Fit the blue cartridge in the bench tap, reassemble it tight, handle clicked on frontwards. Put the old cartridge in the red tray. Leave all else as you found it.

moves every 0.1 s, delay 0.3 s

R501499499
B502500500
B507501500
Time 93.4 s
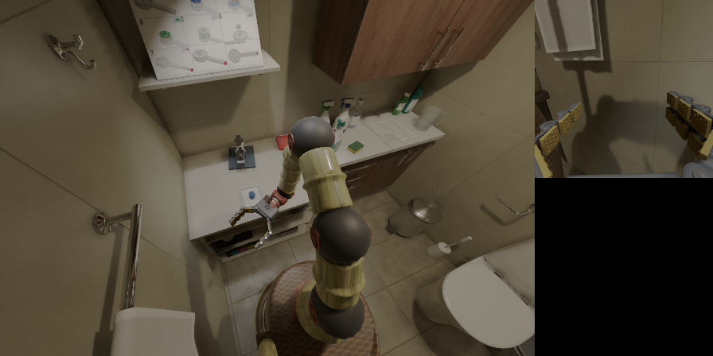C552 R475676315433507426426502567132e527570337

R501498500 B515502500
B522503500
B528503500
B533503500
B537504500
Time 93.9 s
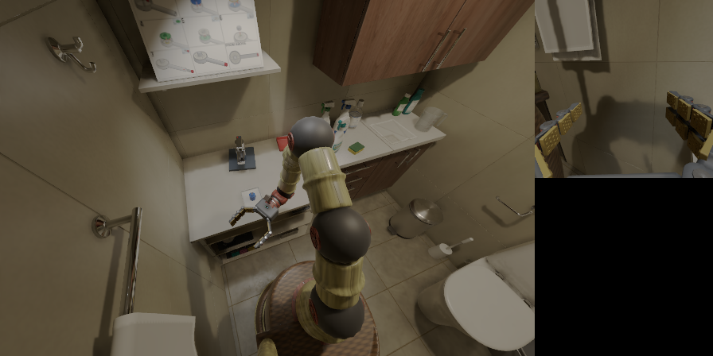C552 R474676316433507426426502567132e527570339

B538504500
B537504500
B536504500
B533504500
B528503500
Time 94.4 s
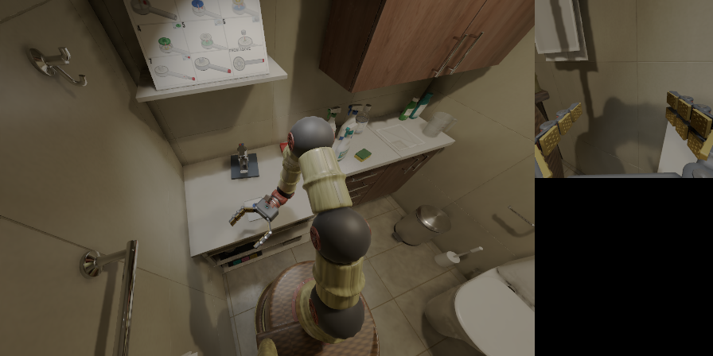C552 R475676315433507426426502567132e528570337

B521502500
B514502499
B507501499
hold
hold
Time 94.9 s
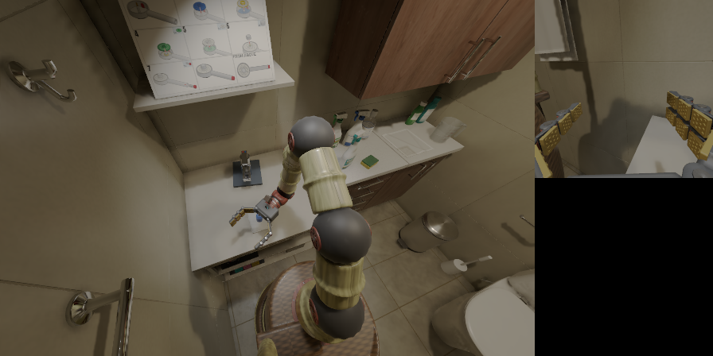C552 R475676314433507426426502567132e528570336

hold
hold
R501497504506497502460
R501494506513493505460
R501490511523487509460
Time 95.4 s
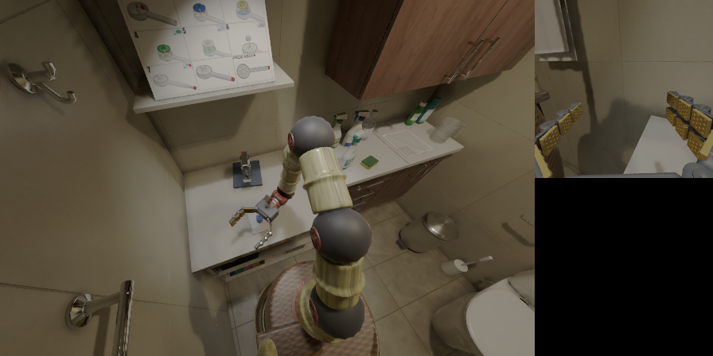C552 R475676315433507426426502567132e527570337

R501487515531483512500
R501485520538479514500
R502484522541477516500
R502483524542477516500
R502483524542477516500
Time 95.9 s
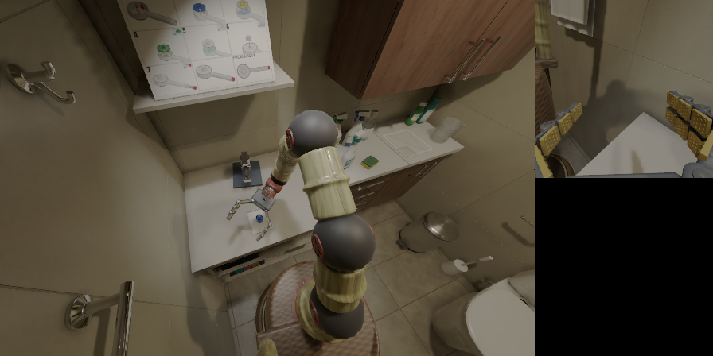C552 R475672322449532420416463539132e525558326

R501482525541475515500
R501482526540473513460
R500482528539471510466
R501481528537471507500
R501481525532473504500
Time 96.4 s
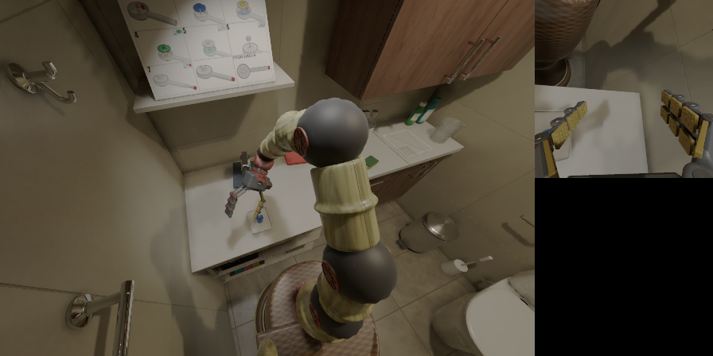C552 R475663336466574442431438461110e526541303

R501484522526476501500
R501488517519481499500
R501490514514485498500
R501489515514484497500
R501486518517480495500
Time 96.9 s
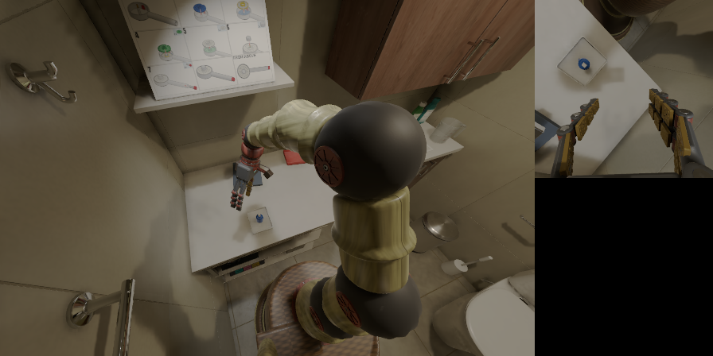C552 R474655349481595475467470411085e529533287

R501481524521473494500
R501478529523467493500
R501477529521466493500
R501480526517469494500
R501485521513476495500
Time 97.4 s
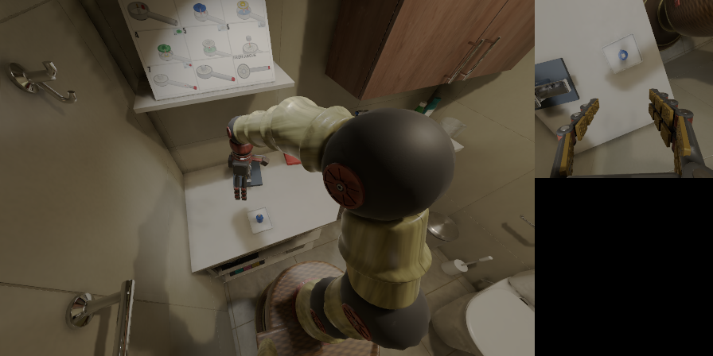C552 R474648361494600502508503400085e530531280

R501488516509481496500
R501487516508481495500
R501484520510478494500
R501480526513472491500
R501476530515469488500
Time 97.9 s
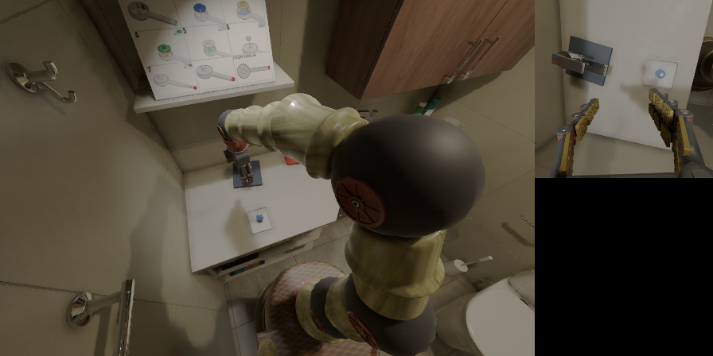C552 R474640372498597522552520417085e531530277

R500477529515472488500
R500481525514477490500
R501485520512483492500
R501486518512486492500
R500484524515482490500
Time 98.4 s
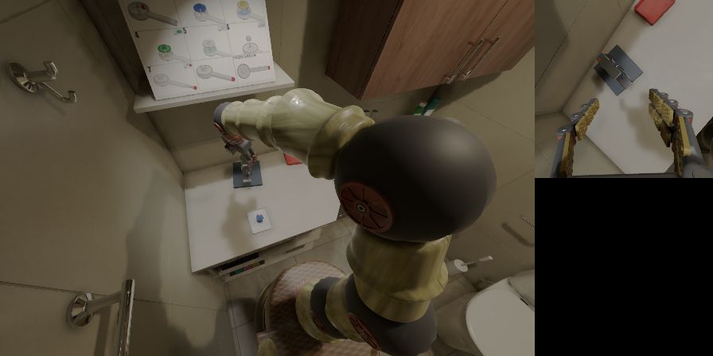C552 R473630387498590544588522458085e531530275

R499482532518477487500
R499485536518477487500
R498491535516480489500
R498496528512486492500
R499497518508491495500
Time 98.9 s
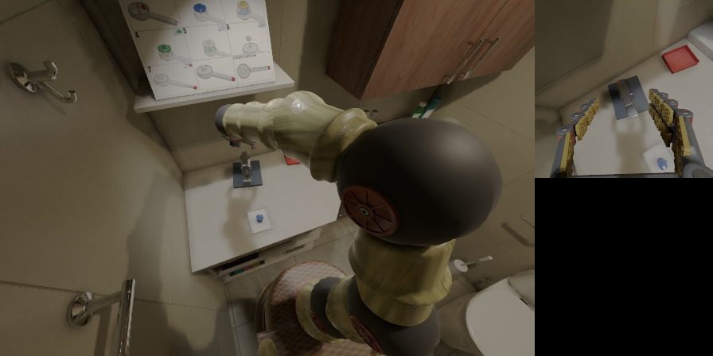C552 R472623402495575566599510497085e531530276

R501498508505495498500
R502498501
hold
R502498499500501500500
hold
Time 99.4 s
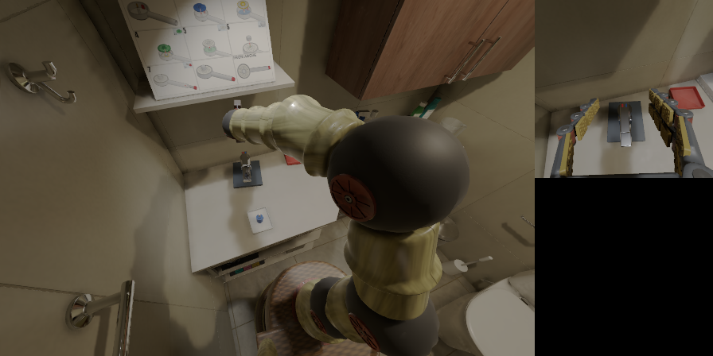C552 R471622410490567574599500514085e530532278

hold
hold
hold
R502498498
R503497498
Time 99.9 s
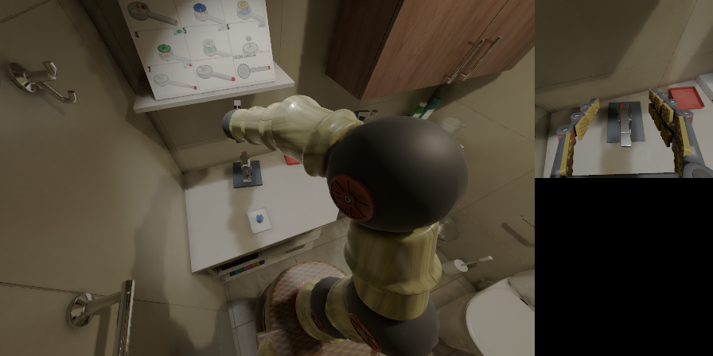C552 R471622410490567574599500513085e530532278

hold
R503497499
hold
hold
hold
R501502499e497503504
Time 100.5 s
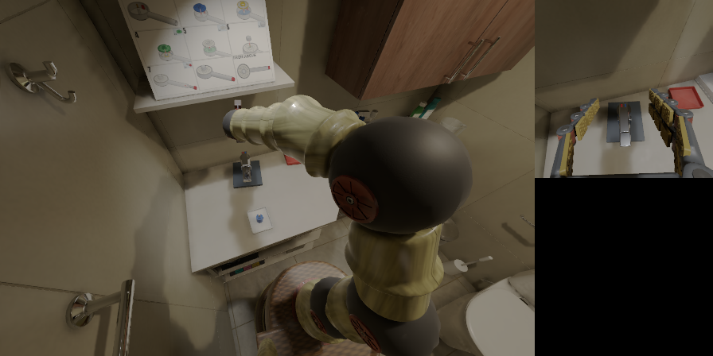C552 R472622410490567574599500513085e531532278

R501508499e497509504
R501516499e497516504
R502521499e497520504
R502521499e497520504
R502517499e498519503
R501516499e498519503
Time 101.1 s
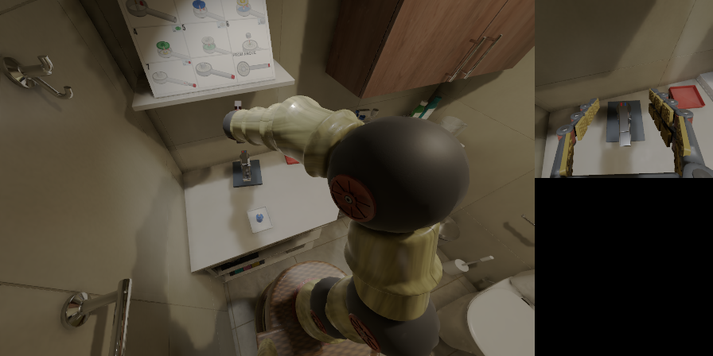C552 R471623410490567574599500513085e530533279

R501516499e498519503
R501516499e498519503
R501515499e498519503
R502516499e498519503
R502516499e498519503
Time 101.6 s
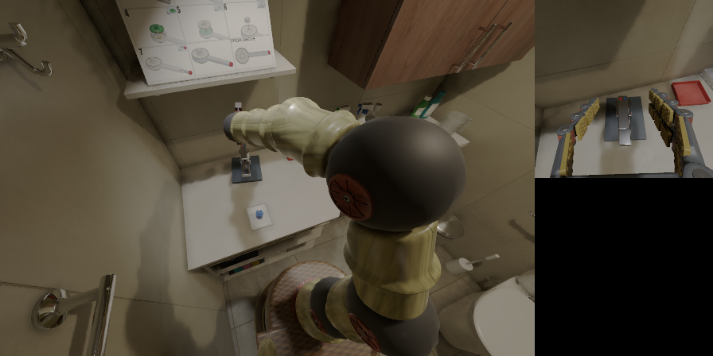C552 R471624410490567574599500513085e530533279

R502516499e498519503
R501516499e498519503
R501517499e498519503
R501516499e498519503
R502515499e498519503
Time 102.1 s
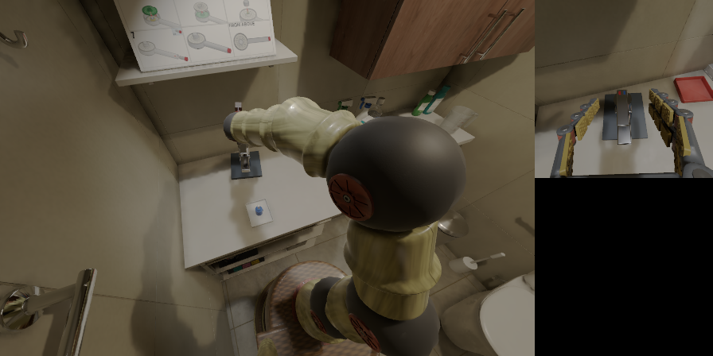C552 R472624410490567574599500513085e530533279

R502513499e499518502
R501510499e499517502
R501504499e499511502
hold
hold
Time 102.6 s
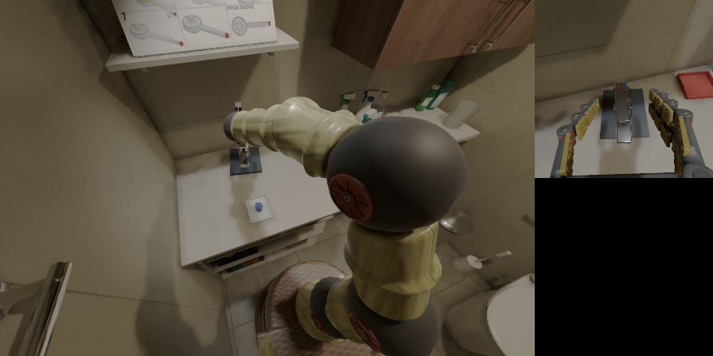C552 R472623410490567574599500513085e530533278

hold
hold
R500504505500500500465
R498508512
R497514520
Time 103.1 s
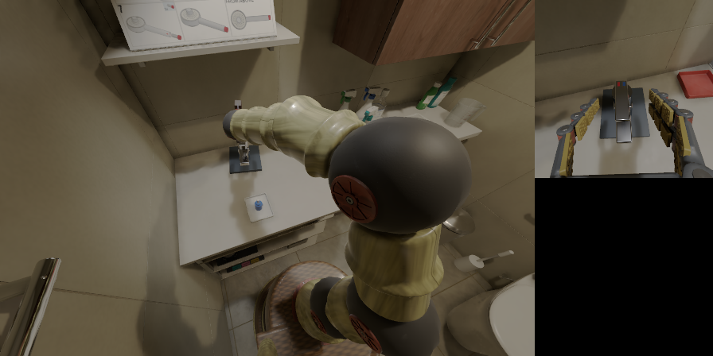C552 R471622410490567574599500513085e530532278

R496517524500499500500
R495519525
R495517524
R497514521
R498513516
